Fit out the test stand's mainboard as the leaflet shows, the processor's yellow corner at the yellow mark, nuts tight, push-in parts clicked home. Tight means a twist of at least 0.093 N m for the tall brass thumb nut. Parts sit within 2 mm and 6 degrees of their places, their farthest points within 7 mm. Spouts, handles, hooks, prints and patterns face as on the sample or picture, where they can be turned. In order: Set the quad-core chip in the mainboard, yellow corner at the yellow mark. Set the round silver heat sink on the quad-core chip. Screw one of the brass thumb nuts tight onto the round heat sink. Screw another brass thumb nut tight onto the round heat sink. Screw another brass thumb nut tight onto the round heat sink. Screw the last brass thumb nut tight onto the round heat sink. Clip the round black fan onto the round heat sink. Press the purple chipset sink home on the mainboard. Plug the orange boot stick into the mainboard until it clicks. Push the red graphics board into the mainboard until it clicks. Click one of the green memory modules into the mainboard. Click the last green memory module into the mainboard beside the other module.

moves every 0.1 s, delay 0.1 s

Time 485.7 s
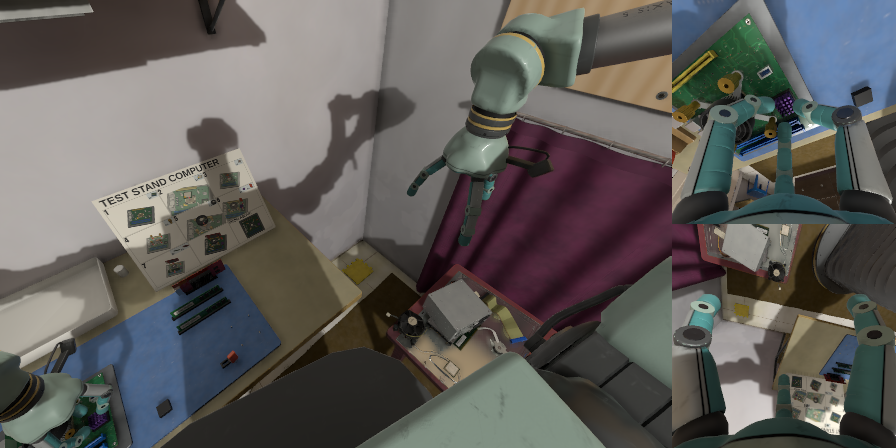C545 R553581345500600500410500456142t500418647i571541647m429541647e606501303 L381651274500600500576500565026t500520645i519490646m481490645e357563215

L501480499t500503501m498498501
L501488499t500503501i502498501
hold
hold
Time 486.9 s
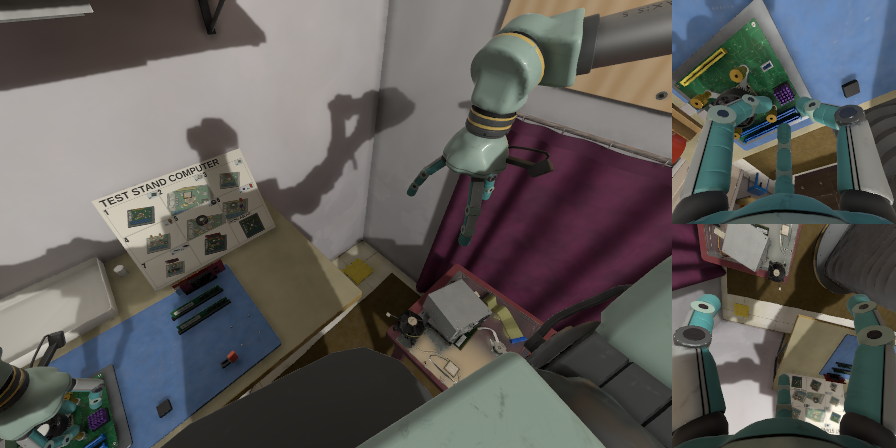C545 R553581345500600500410500456142t500418647i571541647m429541647e606501303 L381645274500600500576500565032t500524646i521488647m479488646e357560214

L509498503500499500500t500497500i497502500m503501500
L518495508500498500500t500495498i493504497m506503498
L533494515500497500500t500497500i497501500m502501500
L545496521500496500500t500495498i493504497m506504497
L555499526500495500500t500488495i485508492m514509492
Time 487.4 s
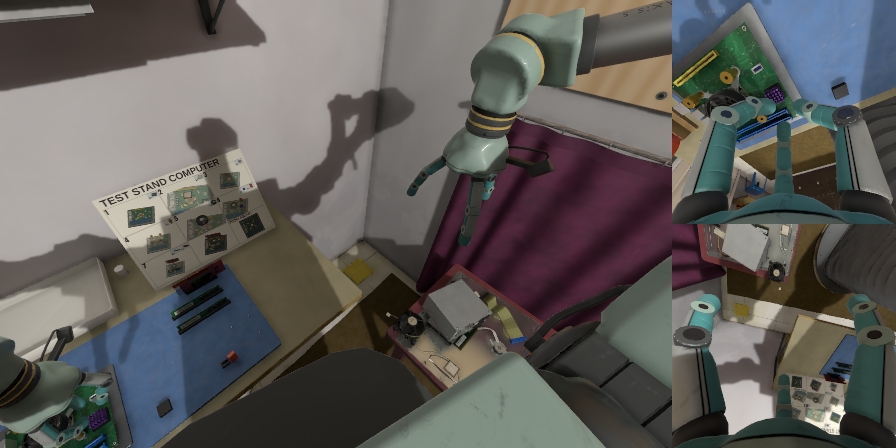C545 R553581345500600500410500456142t500418647i571541647m429541647e606501304 L387643277500600500575500567024t500520645i517490645m483490645e357560218

L560500529500494500500t500499500i498501500m502501500e514508561
L562501530500494500500t500505503i507496504m494496504e518507564
L563500530500494500500
L563500530500494500500i506497502
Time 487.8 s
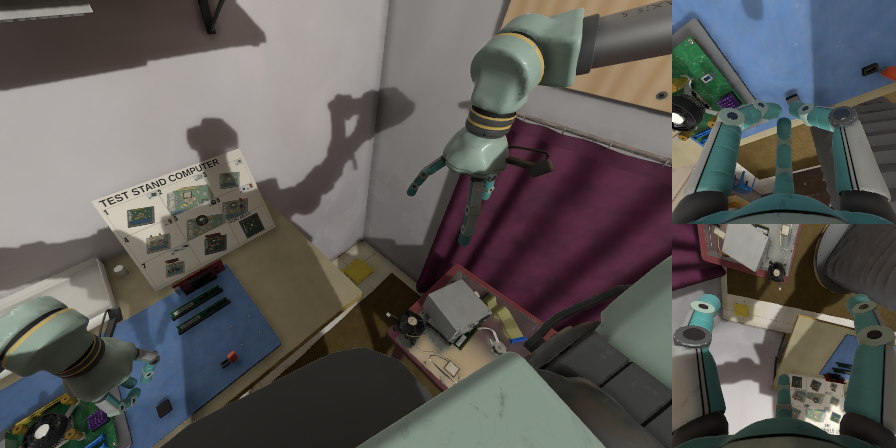C545 R553581345500600500410500456142t500418647i571541647m429541647e606501303 L406643287500600500570500571015t500517645i512493644m487493644e361563237

L563501529500494500500
L560501528501494500500t500501500m499500500
L555502525501494499500
L544503520501495499500
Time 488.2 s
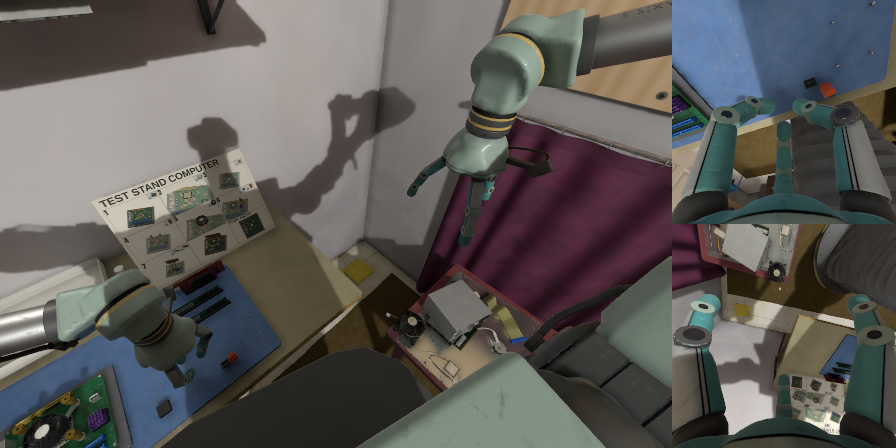C545 R553581345500600500410500456142t500418647i571541647m429541647e606501303 L427643297499600500565501576025t500521647i518490646m482490647e372567259

L533505515
L519505508500498500500
L508503503
hold
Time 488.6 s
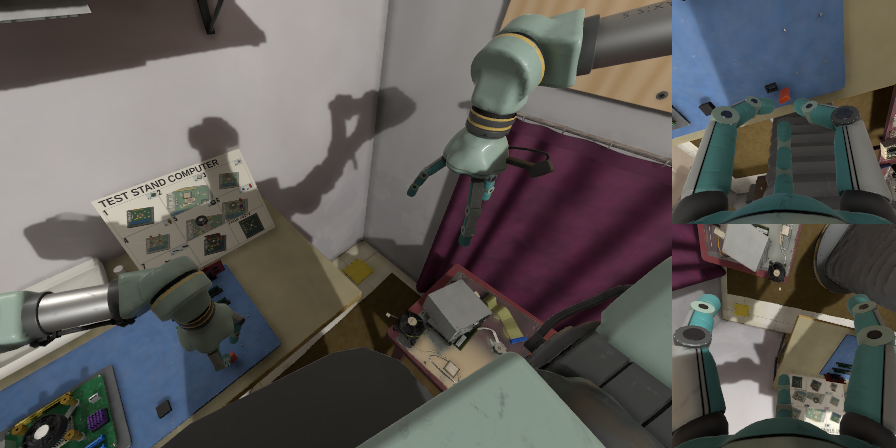C545 R553581345500600500410500456142t500418647i571541647m429541647e606501303 L440644303500600500561500579026t500521647i518490646m482490646e380571270

hold
hold
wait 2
L498501499
hold
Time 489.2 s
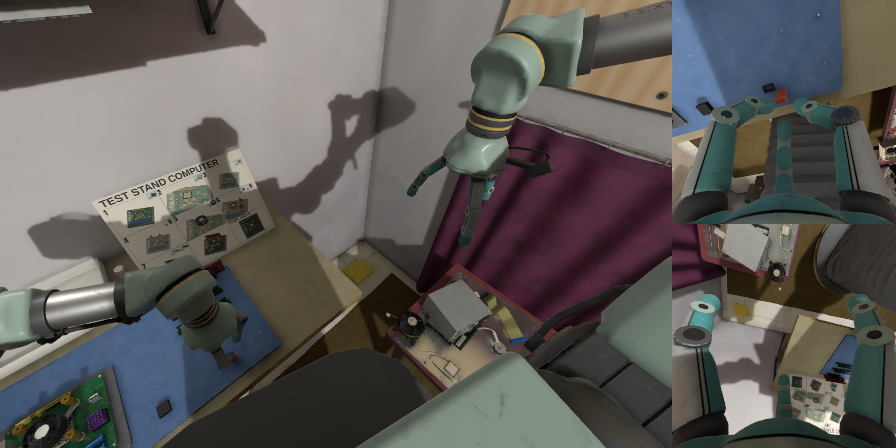C545 R553581345500600500410500456142t500418647i571541647m429541647e606501303 L441644304500600500561500579026t500521647i518490646m482490646e381571270

hold
hold
hold
L500509498500501500500
L501518498
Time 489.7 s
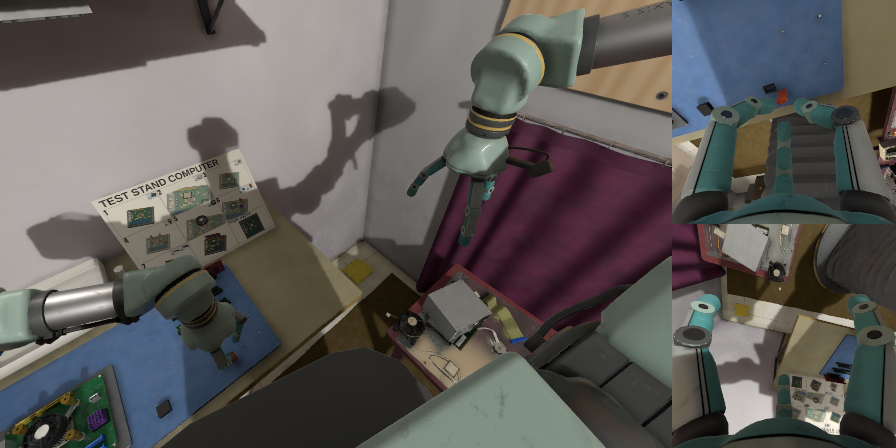C545 R553581345500600500410500456142t500418647i571541647m429541647e606501303 L440644304500600500561500579026t500521647i518490646m482490646e381571270

L501526498
L500527499
L499523499501501500500
L499518499
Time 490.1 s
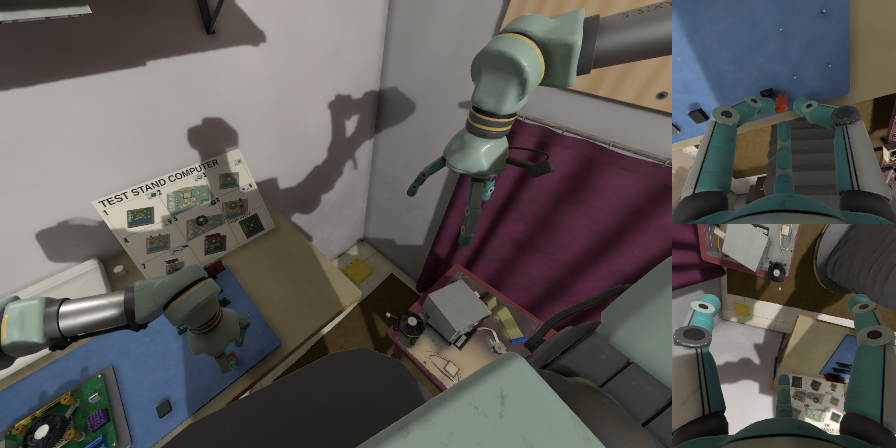C545 R553581345500600500410500456142t500418647i571541647m429541647e606501303 L441651304500600499561501579026t500521647i518490646m482490646e382575270

L500511498
hold
hold
hold
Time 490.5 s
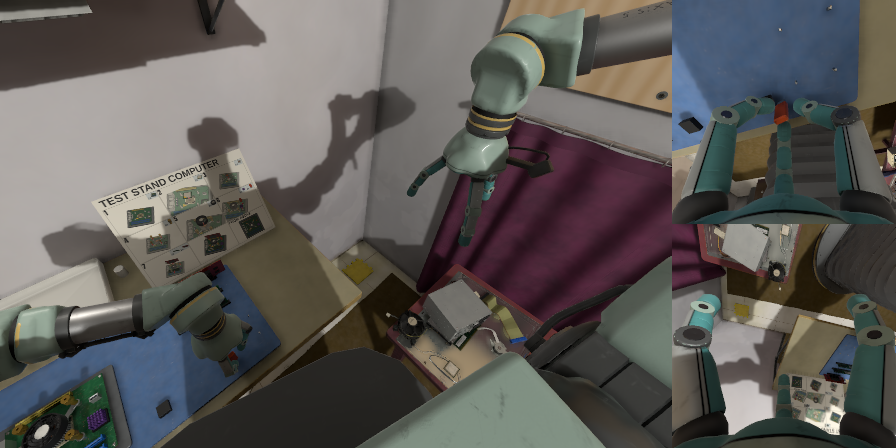C545 R553581345500600500410500456142t500418647i571541647m429541647e606501303 L440656304500600500562500578026t500521647i518490646m482490646e382578269

Lt500496500i497502500m503502500
Lt500495500i496502500m504502500
Lt500495500i496502500m504502500
Lt500495500i496502500m504502500
Lt500495500i496502500m504502500
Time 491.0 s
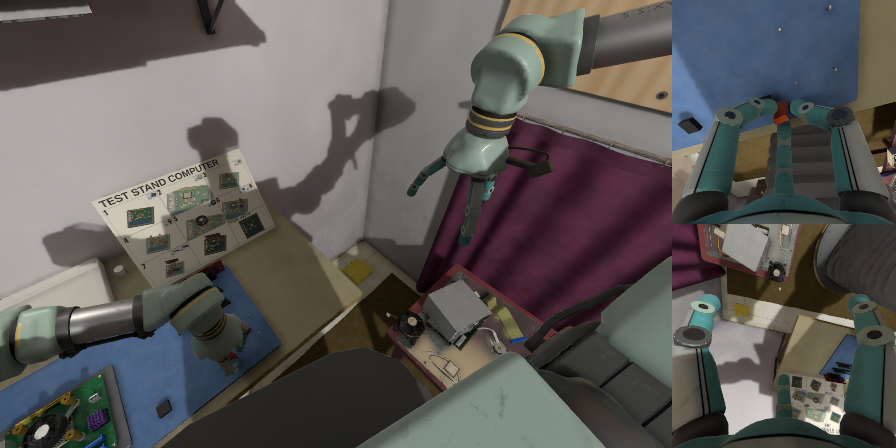C545 R553581345500600500410500456142t500418647i571541647m429541647e606501303 L441656304500600500562500578018t500516647i515491647m485492647e382578269

Lt500495500i496503500m504502500
Lt500498500i498502500
Lt500497498i495503497m505503497
Lt500493496i491505494m509505494
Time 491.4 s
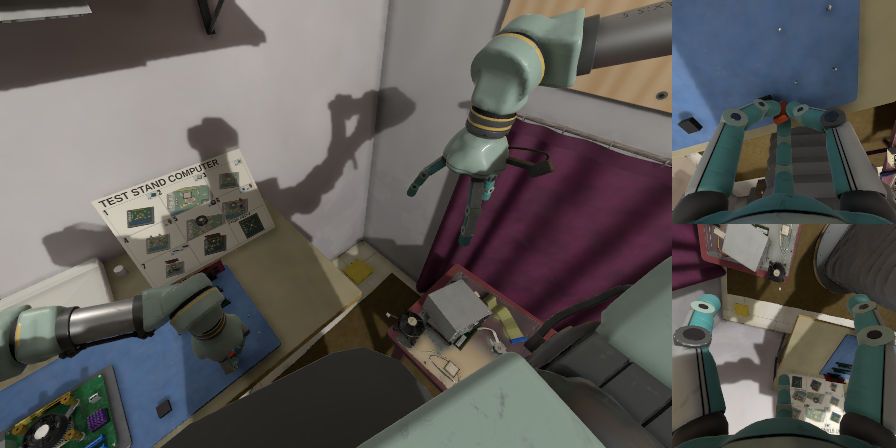C545 R553581345500600500410500456142t500418647i571541647m429541647e606501303 L441656304500600500562500578009t500511647i512494647m489493647e382578269

Lt500491495i488506493m512507493
Lm511506494
hold
hold
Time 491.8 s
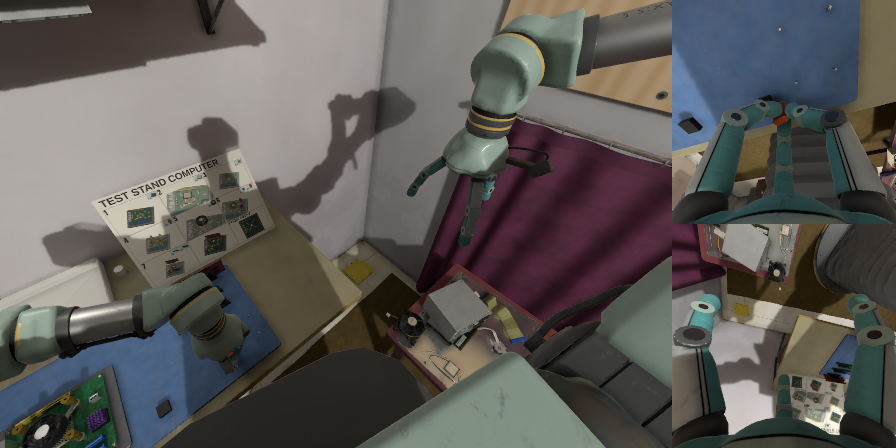C545 R553581345500600500410500456142t500418647i571541647m429541647e606501303 L441656304500600500562500578005t500510645i510495645m490495645e382578269

L500495499
L500489499
L499481499
L498474498
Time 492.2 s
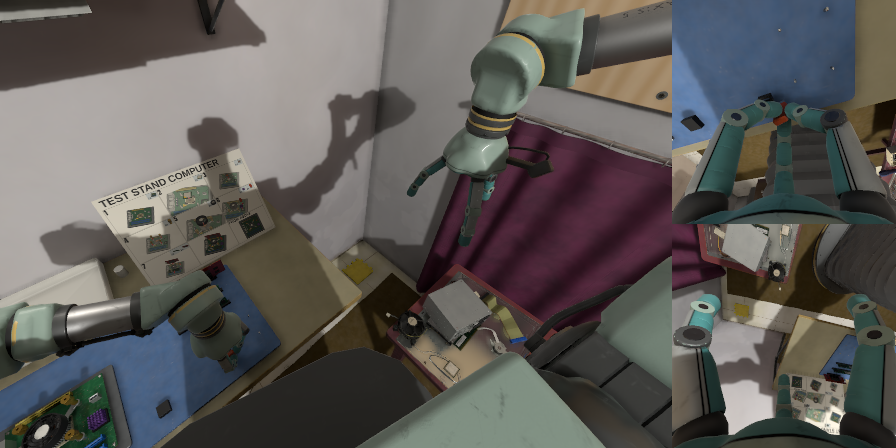C545 R553581345500600500410500456142t500418647i571541647m429541647e606501303 L441653304500600500562500578005t500510645i510495645m490495645e382577269

L495464498
L490458496500501500500
L473464491500502500500
L456477486499504500500
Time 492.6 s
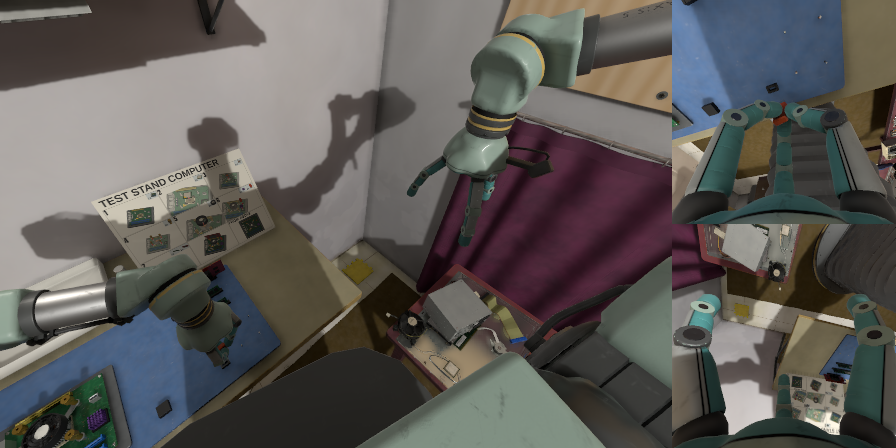C545 R553581345500600500410500456142t500418647i571541647m429541647e606501303 L438641303500600501563500578005t500510645i510495645m490495645e380570269

L443490482499504500500
L439497480500505499500
L438500480500505500500
L438500480500505500500
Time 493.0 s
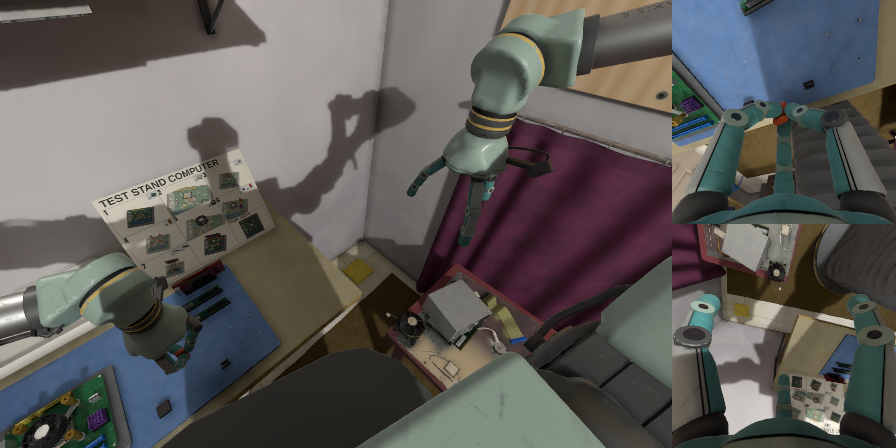C545 R553581345500600500410500456142t500418647i571541647m429541647e606501303 L420637297500600500566500575005t500510645i510495645m490495645e369562256

L438500481500505500500
L438501480500505500500
L438501481500504501500
L439502481500504501500
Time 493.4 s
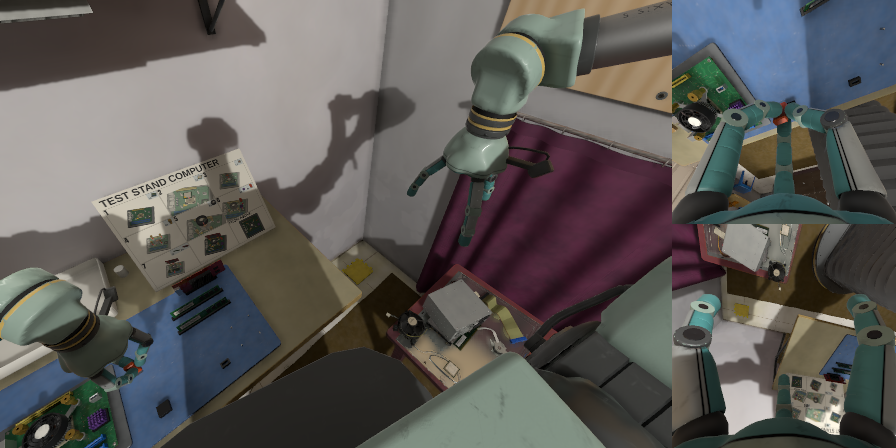C545 R553581345500600500410500456142t500418647i571541647m429541647e606501303 L399637291500600500571500571005t500510645i510495645m490495645e361559237

L440506481500504501500
L445511482500505500500
L460520487
L477527492500503500500
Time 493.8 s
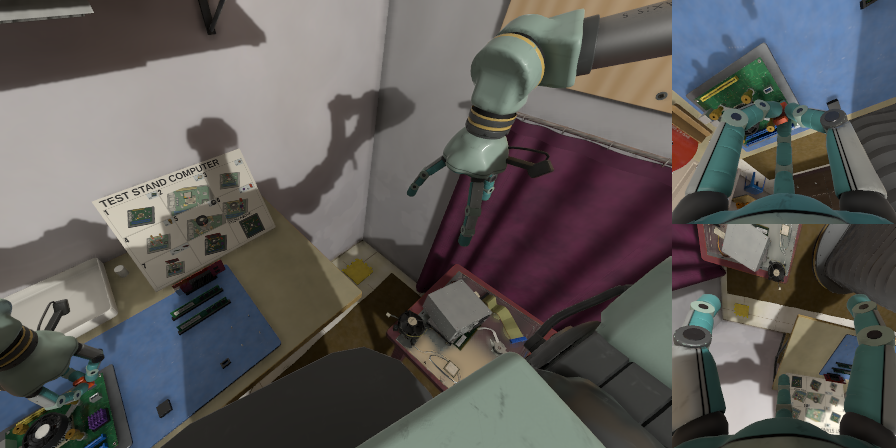C545 R553581345500600500410500456142t500418647i571541647m429541647e606501303 L379639285500600500574500567005t500510645i510495645m490495645e358557223

L491528496
L497523499
L500514499
L501507499
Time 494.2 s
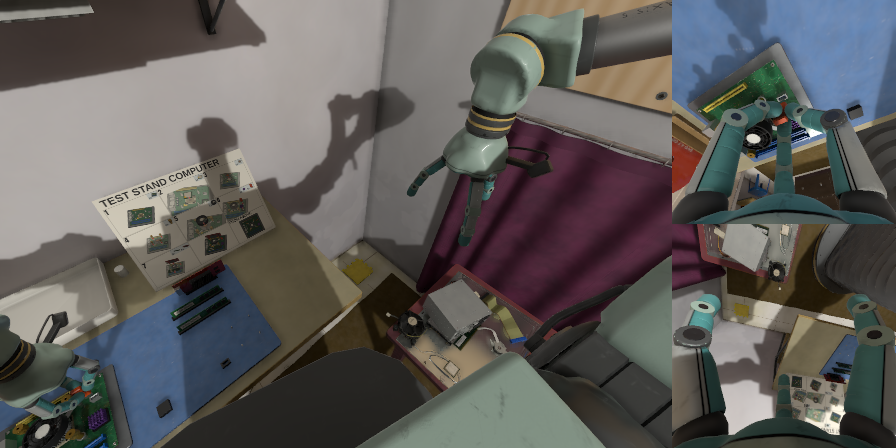C545 R553581345500600500410500456142t500418647i571541647m429541647e606501303 L374647284500600500576500566005t500510645i510495645m490495645e358561221

hold
hold
hold
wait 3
L502500500
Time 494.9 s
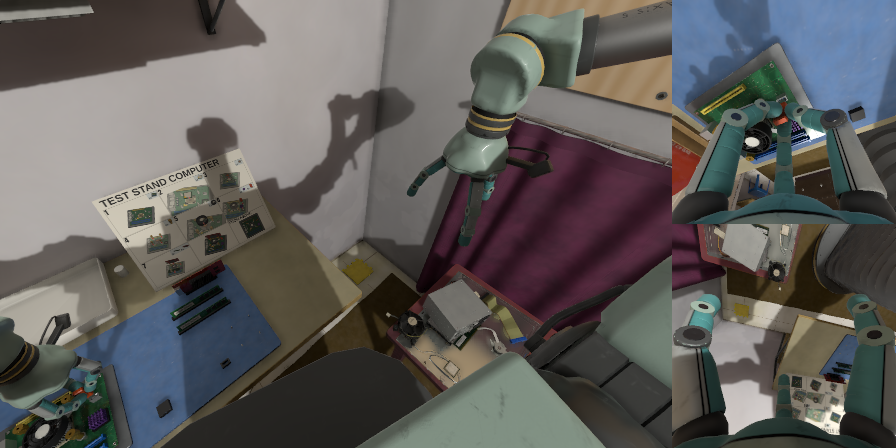C545 R553581345500600500410500456142t500418647i571541647m429541647e606501303 L375648284500600500576500565005t500510645i510495645m490495645e358562222

hold
hold
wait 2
L500502499
L500503499499500501500
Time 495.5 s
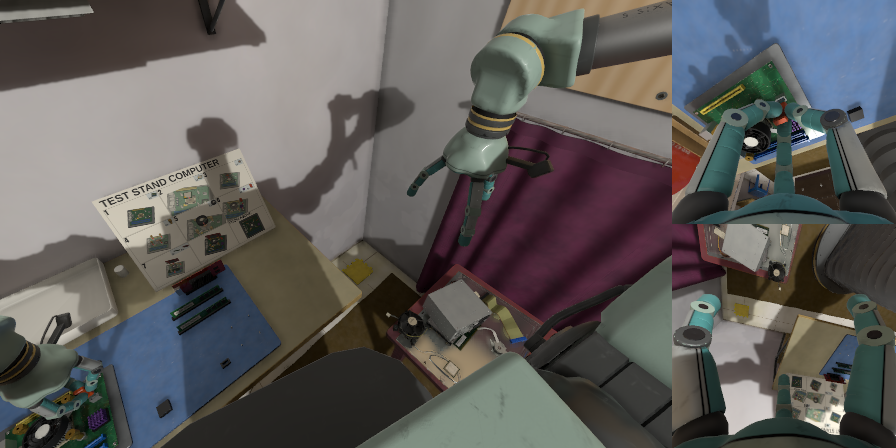C545 R553581345500600500410500456142t500418647i571541647m429541647e606501303 L375648284500600500576500565005t500510645i510495645m490495645e358562222

L500505499
L501506499
L500507499
L500507499
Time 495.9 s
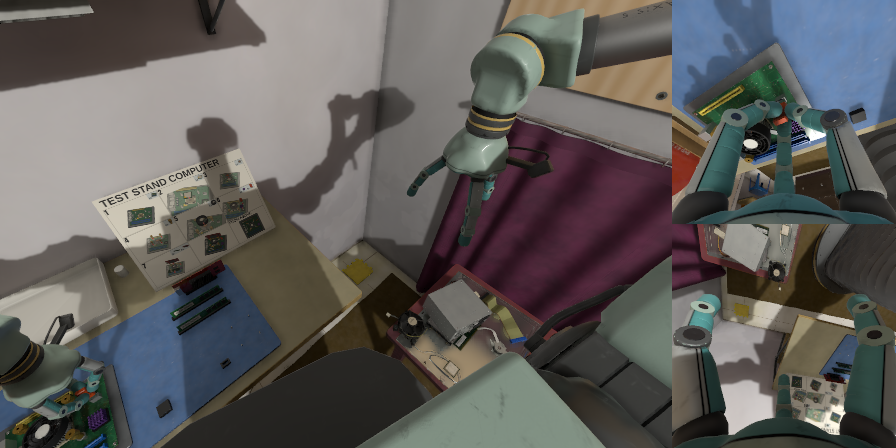C545 R553581345500600500410500456142t500418647i571541647m429541647e606501303 L375650284499600499576501565005t500510645i510495645m490495645e358562223

hold
hold
hold
Lt500487492i482509488m518509488
L500504498t500479486i472514478m527515478
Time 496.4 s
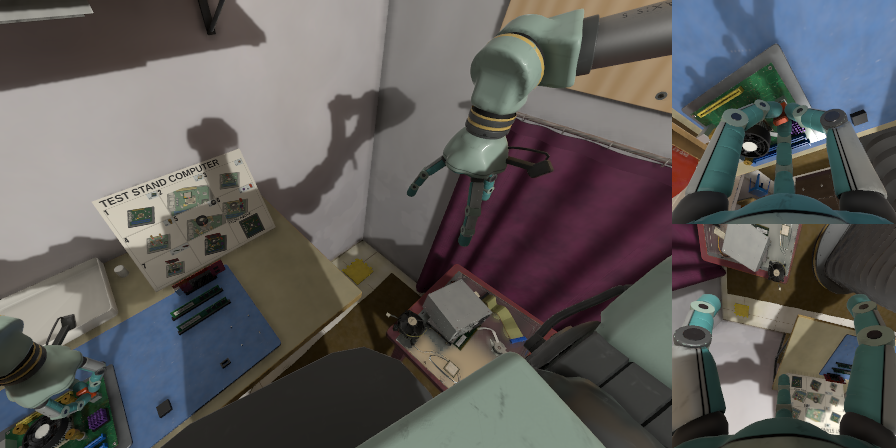C545 R553581345500600500410500456142t500418647i571541647m429541647e606501303 L375650284499600499576501565005t500510645i510495645m490495645e358563223

L500505498t500478486i471515477m528515477
L500507498
L500508498
L500510498
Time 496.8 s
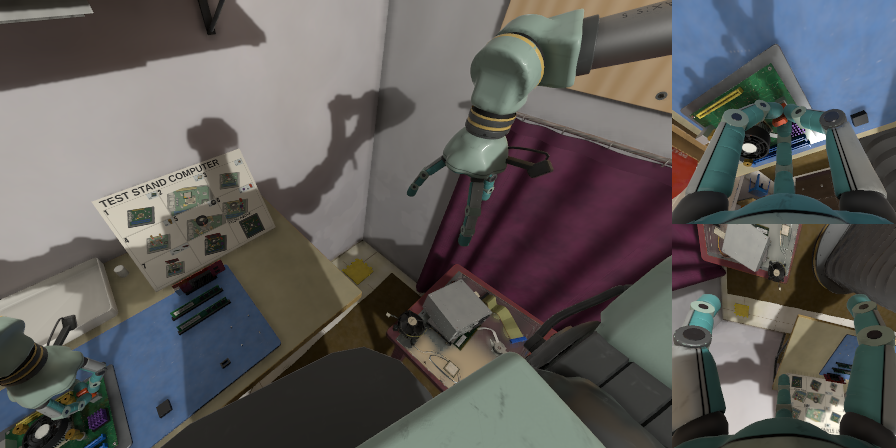C545 R553581345500600500410500456142t500418647i571541647m429541647e606501303 L375651284499600499576501565003t500508644i509495645m491495645e358563223

L500511498
L500512498
L500512498
L500515498
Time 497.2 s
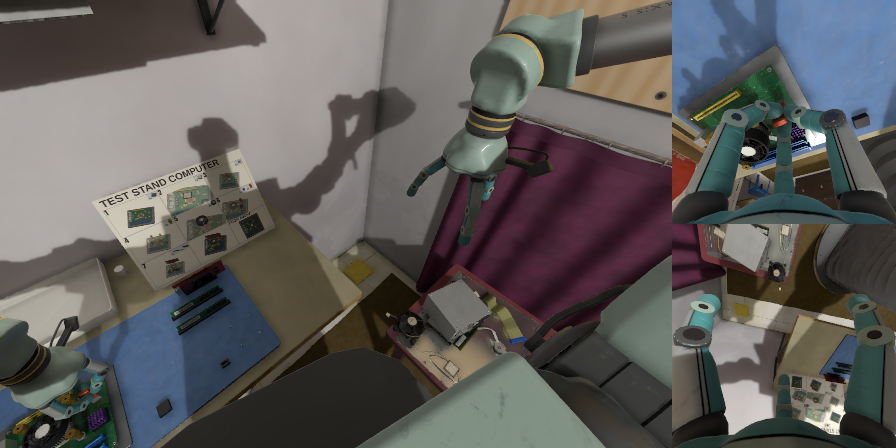C545 R553581345500600500410500456142t500418647i571541647m429541647e606501304 L375652285499600499575501566003t500508644i509495644m491495644e358564224

L500517498
L500519498
L499521497
L498502500500500500500
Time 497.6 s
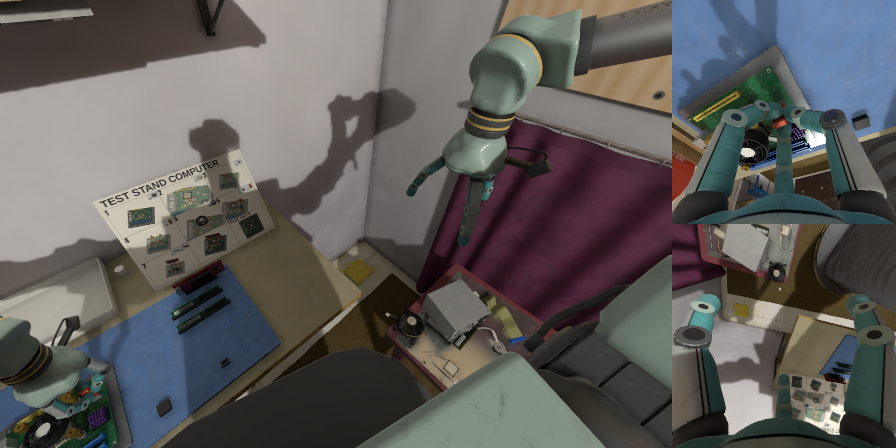C545 R553581346500600500410500456142t500418647i571541647m429541647e605501305 L374653286498600500575501566002t500507644i509495644m491495644e357565225

hold
hold
hold
hold
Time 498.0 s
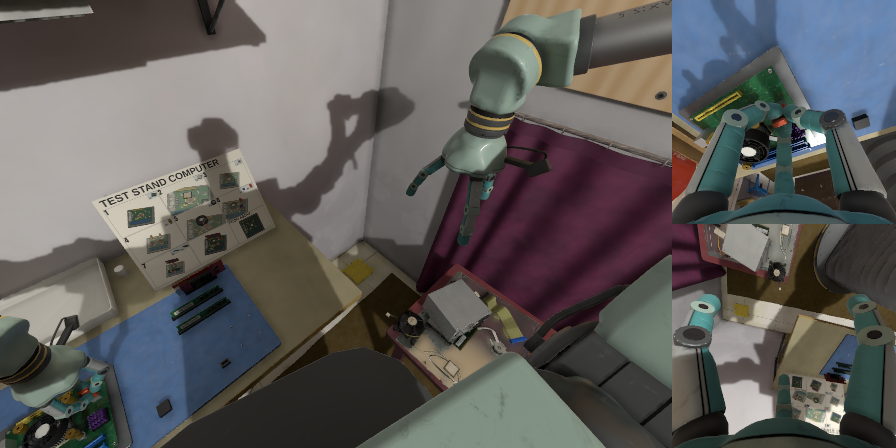C545 R553581345500600500410500457142t500418647i571541647m429541647e606501304 L375652285499600499575502566003t500507644i508495644m490495644e358564224

hold
hold
L499502500
L499500500
hold
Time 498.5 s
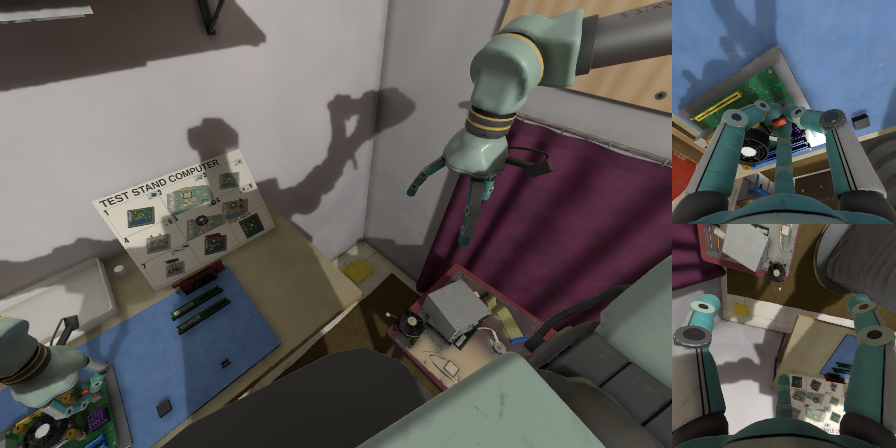C545 R553581345500600500410500456142t500418647i571541647m429541647e606501304 L374652285499600499575501566003t500507644i509495644m490495644e358564224

L500499500
L500499499
hold
hold
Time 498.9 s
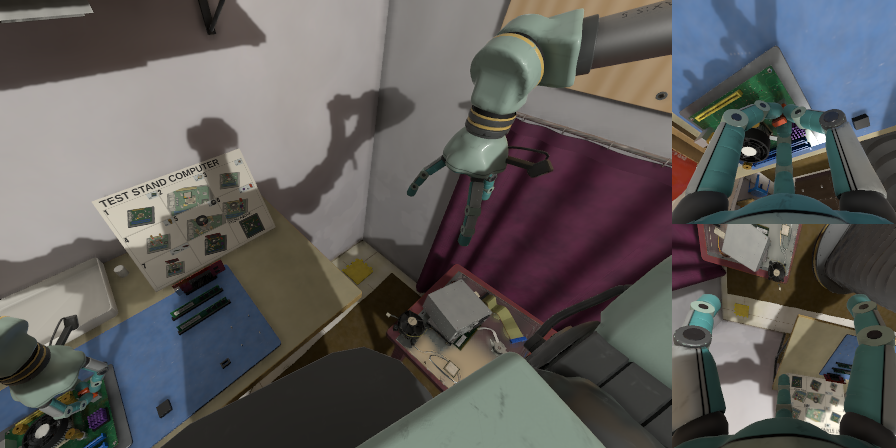C545 R553581345500600500410500456142t500418647i571541647m429541647e606501303 L375652285499600499575501566003t500507644i509495645m491495644e358564224

hold
Lt500489494i485509490m515509491
Lt500500499i499500500m501500500
Lt500501500i501499500m499499500
Lt500502500i502499500m498499500
hold
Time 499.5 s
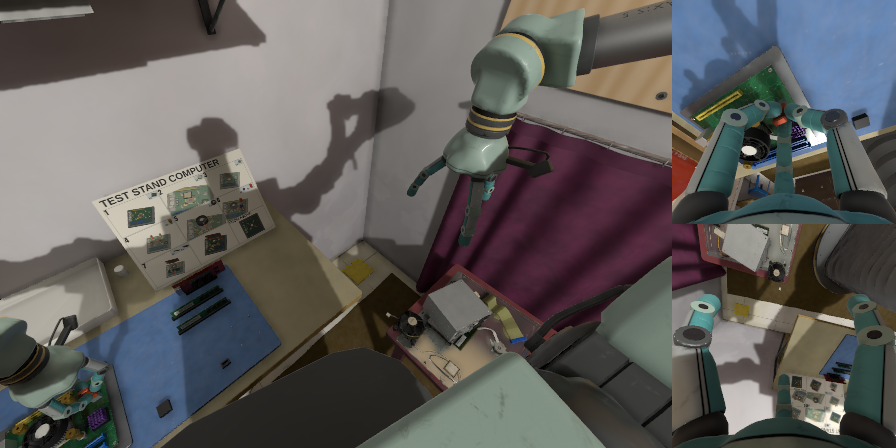C545 R553581345500600500410500456142t500418647i571541647m429541647e606501303 L375652285499600500575501566007t500510645i511494646m489494645e358564224

Li500500499m500500499
L500499499
L500495499501500499500
L500488499
L500481499
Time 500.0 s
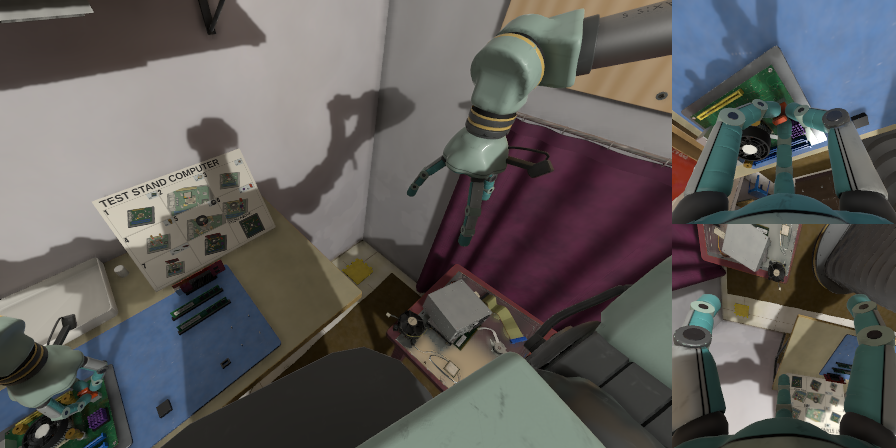C545 R553581345500600500410500456142t500418647i571541647m429541647e606501303 L375651285499600500575501566009t500511645i512494645m488494645e358563223

L501481499
L501487499t500501500
Lt500503501i501499501m500499501
Lt500504502i502499502m499499502
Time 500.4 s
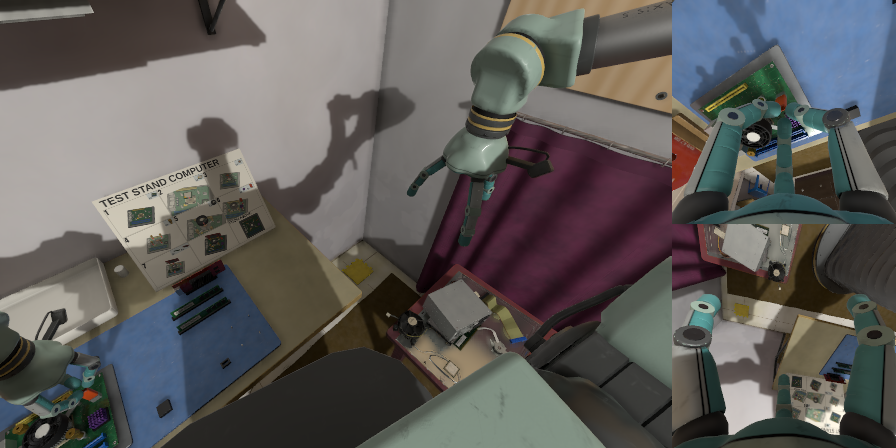C545 R553581345500600500410500456142t500418647i571541647m429541647e606501303 L375645285499600501575500566009t500511645i511494645m488494644e358561221

Lt500504502i502498502m498499502
Lt500503501i502499501m498499501
L501500500500499500500t500505500i504498500m496498500
L504497507500494500500t500508500i506496500m494496500
L508494516500488500500t500506500
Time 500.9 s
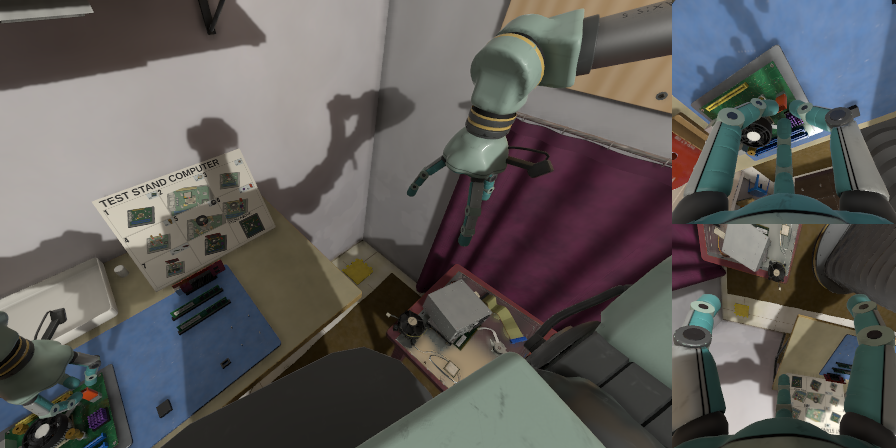C545 R553581345500600500410500456142t500418647i571541647m429541647e606501303 L375645285499600500575500566017t500517647i514492646m485492646e358561221

L515493530501479500500i504498500
L520495542500472500500t500501500
L525497552500466500500
L528497557500462500500
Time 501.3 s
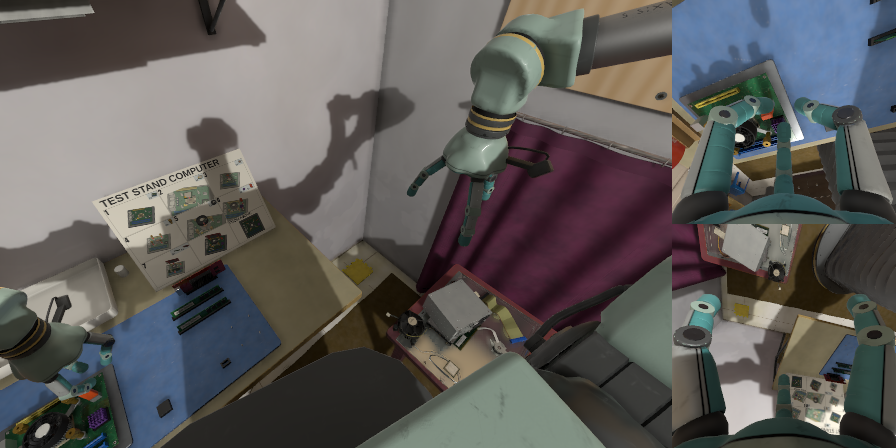C545 R553581345500600500410500456142t500418647i571541647m429541647e606501304 L378642294499600501560500580029t500523647i520489646m481489646e359561230

L529497559501460500500
L529497560501460500500
L529497559501460500500
L529497559501460500500
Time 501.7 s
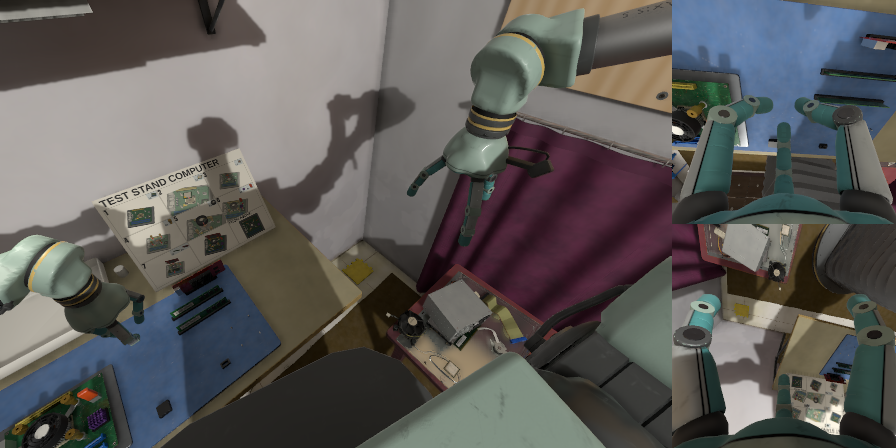C545 R553581345500600500410500456142t500418647i571541647m429541647e606501303 L388641314500600500518500598030t500523647i520489646m480489646e366565249

L529497560501459500500
L528497559501460500500
L527498556501462500500
L525498551501465500500
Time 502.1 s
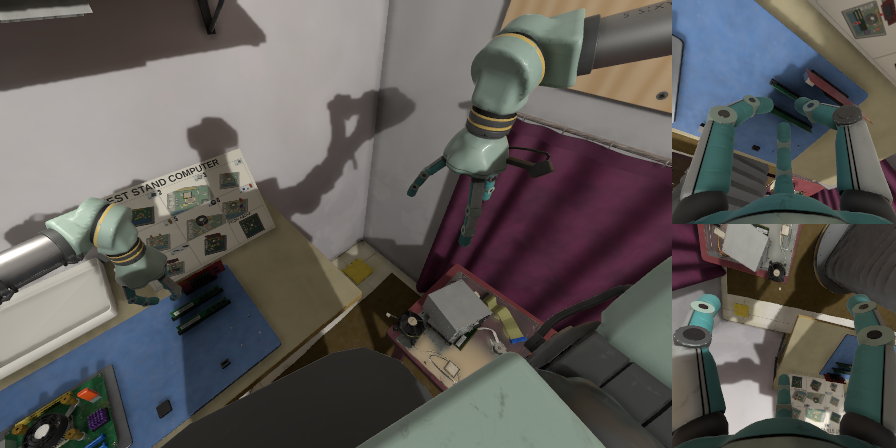C545 R553581345500600500410500456142t500418647i571541647m429541647e606501303 L397640335500600500470500595030t500523647i520489646m480489646e379568268

L520498541500471500500
L515498530501478500500
L508499517501487500500
hold
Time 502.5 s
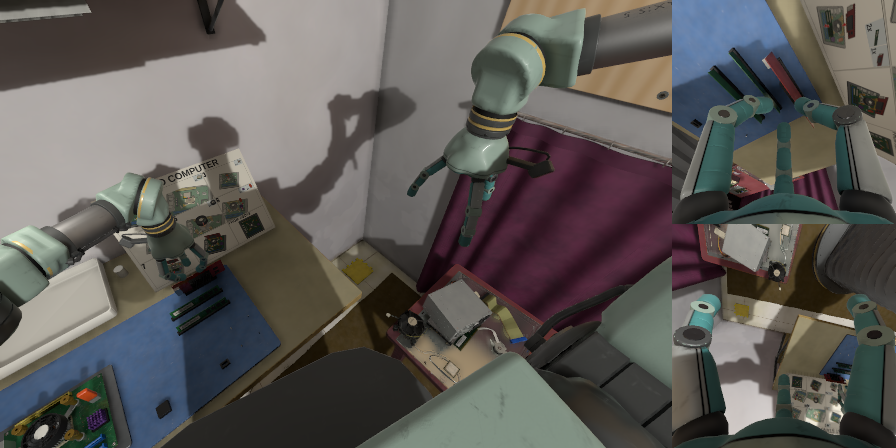C545 R553581345500600500410500456142t500418647i571541647m429541647e606501302 L405639351500600500438500578030t500523647i520489646m480489646e393569282

hold
hold
hold
hold
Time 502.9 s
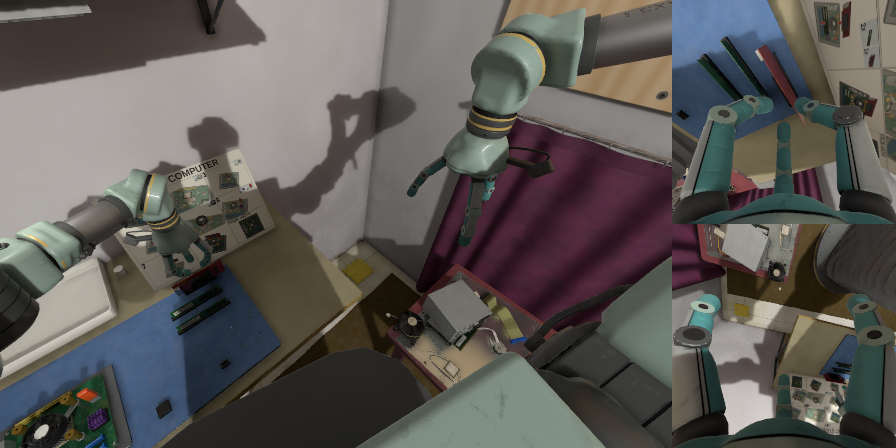C545 R553581345500600500410500456142t500418647i571541647m429541647e606501303 L406639353500600501434499575030t500523647i520489646m480489646e395569283

hold
hold
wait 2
L500512497
L500524496
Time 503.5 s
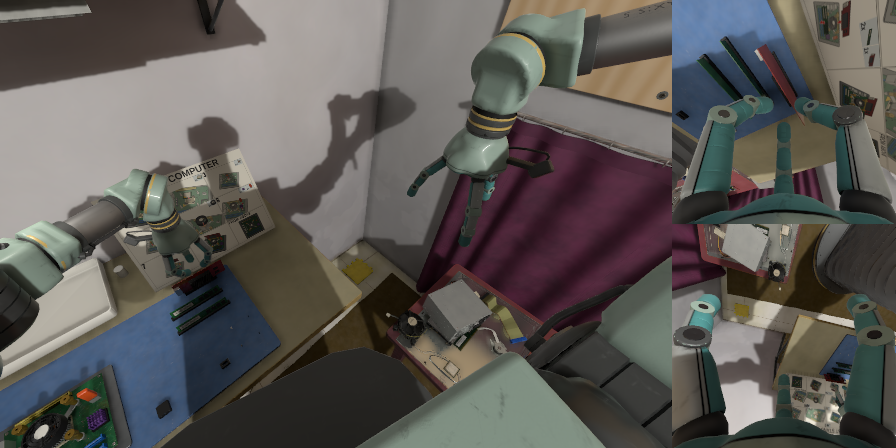C545 R553581345500600500410500456142t500418647i571541647m429541647e606501303 L406639353500600501434499575030t500523647i520489646m480489646e395569283

L501533496
L500532498
L500526499
L499519498
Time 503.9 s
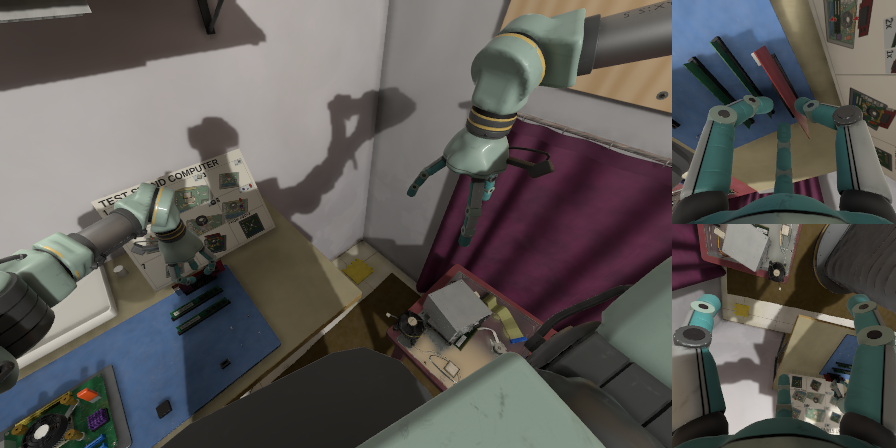C545 R553581345500600500410500456142t500418647i571541647m429541647e606501303 L406647352500600501434499575030t500523647i520489646m480489646e397575283

L500513498
L500509498
hold
hold
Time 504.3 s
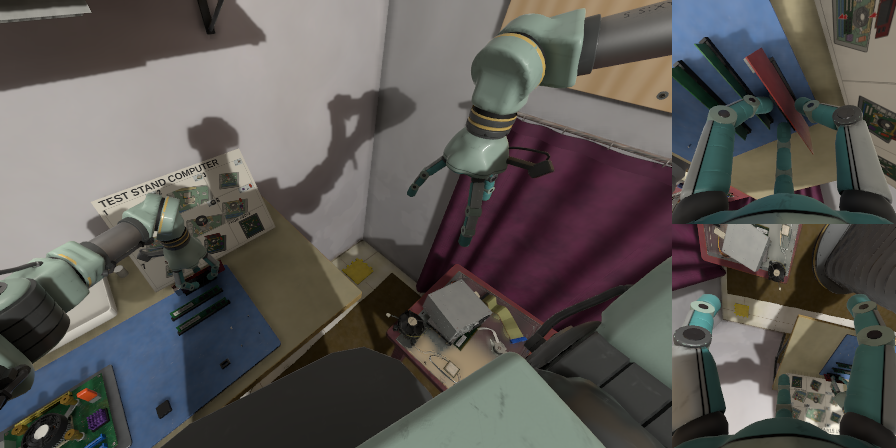C545 R553581345500600500410500456142t500418647i571541647m429541647e606501303 L406654352500600501434499575030t500523647i520489646m480489646e399578284

hold
hold
Lt500495500i496502500m504502500
hold
Lt500495500i496502500m504502500
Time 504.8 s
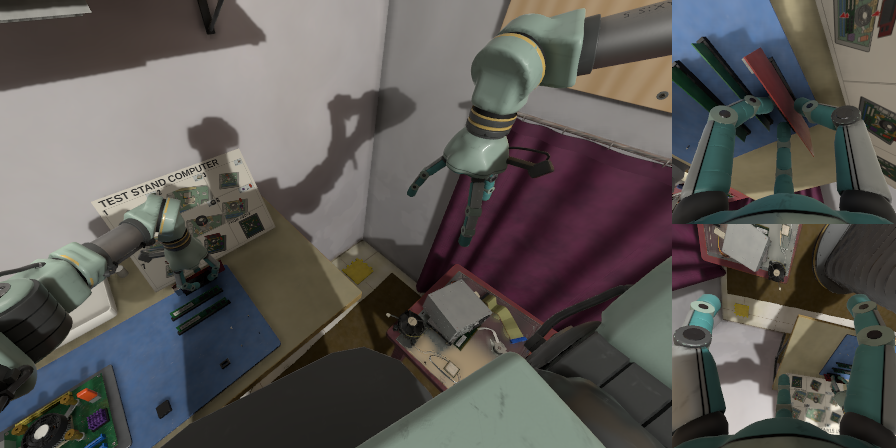C545 R553581345500600500410500456142t500418647i571541647m429541647e606501303 L406654353500600501434499575026t500520647i518489646m482489646e399578284

Lt500495500i496502500m504503500
Lt500495500i496502500m504503500
Lt500499500i496502500m504503500
Lt500501499i496502500m504502500
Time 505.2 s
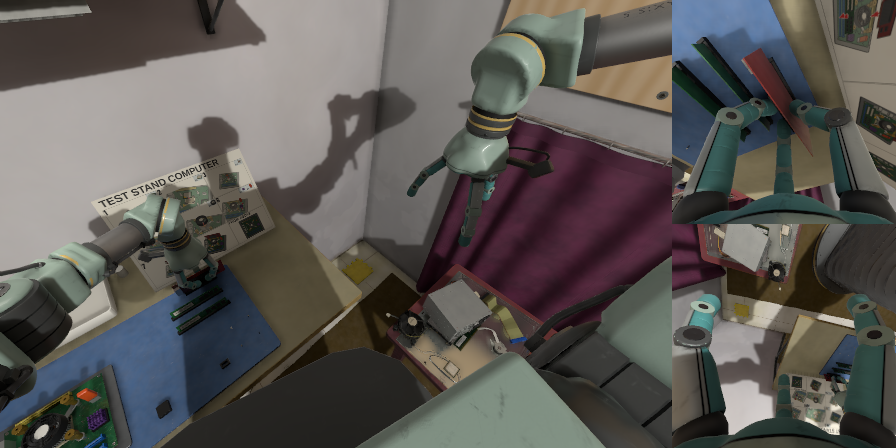C545 R553581345500600500410500456142t500418647i571541647m429541647e606501303 L406654353500600501434499575015t500516647i514492647m486492647e399578284

Li496503500m505503500
Li496503500m505503500
Li495503500m505503500
Li495503500m506504499
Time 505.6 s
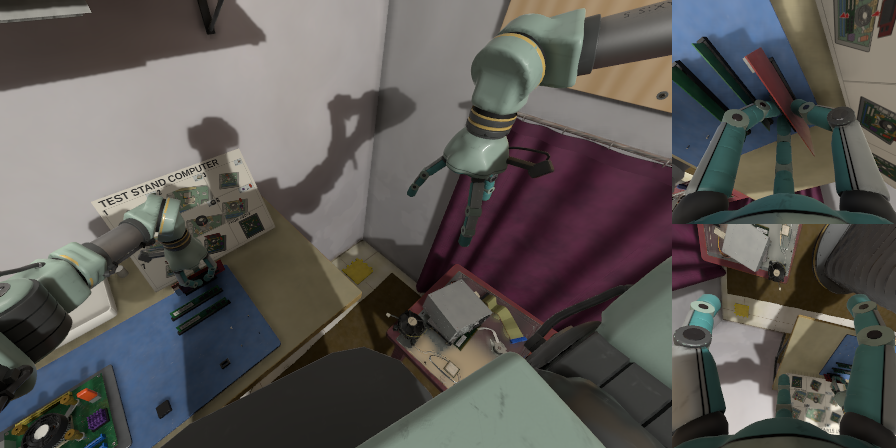C545 R553581345500600500410500456142t500418647i571541647m429541647e606501303 L406654353500600501434499575012t500518647i511494647m490494647e399578284

Lt500495498i494503497m507504496
Lt500485493i483510488m518510487
Lt500476486i474515477m527516476
Lt500474484i472517474m528517474
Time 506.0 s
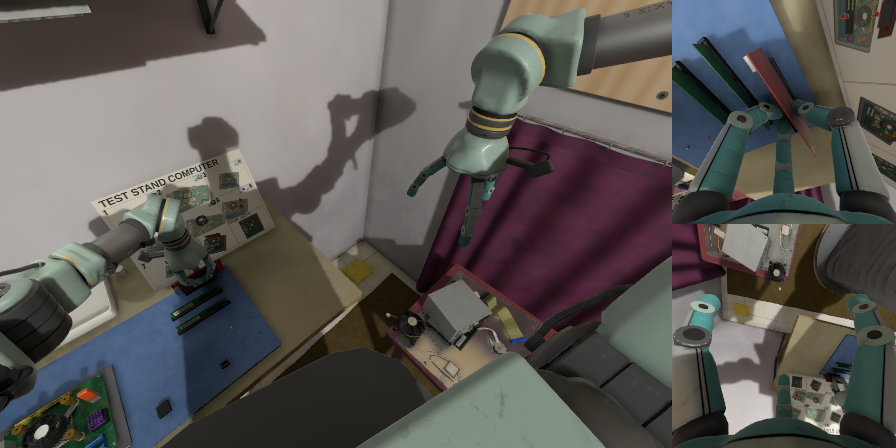C545 R553581345500600500410500456142t500418647i571541647m429541647e606501303 L406654353500600501434499575005t500517646i506496646m494496646e399578284

Lm528517475
L500500498
Lm527518475
Lt500476486m528517474
hold
L500499498
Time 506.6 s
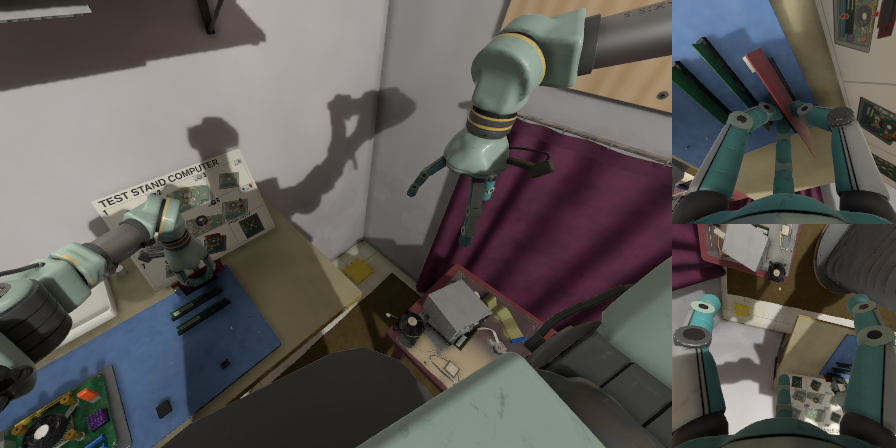C545 R553581345500600500410500456142t500418647i571541647m429541647e606501303 L406654353500600501434499575003t500515645i505496645m495496645e399578284

L500494498
L500488498
L500478498
L499469497
L495460491
